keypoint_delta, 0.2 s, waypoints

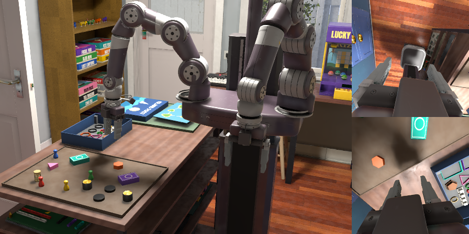R -251 631 1528, -4 100 -3, -74 -1 67, 52. L 211 524 1052, 0 100 0, -92 0 39, 94. Base. Camera 738, 1 34 94, 100 -2 0

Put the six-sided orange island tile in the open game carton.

R518504447492499491503501502 L500500501500499500500500500 B500500500
